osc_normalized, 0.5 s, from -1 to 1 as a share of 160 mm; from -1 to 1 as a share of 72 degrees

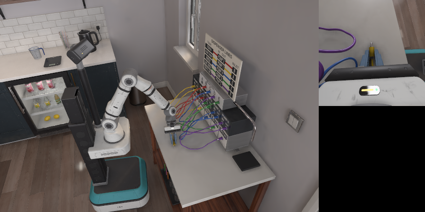R 493 -174 797, 2 -52 -85, -100 -3 -1, 15. Base. Camera 334 -1244 1997, 6 78 -63, 99 -12 -6

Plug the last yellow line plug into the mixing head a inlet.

[-0.010, 0.076, 0.140, 0.000, 0.000, 0.000, 0.99, 0.000, 0.000, 0.000]
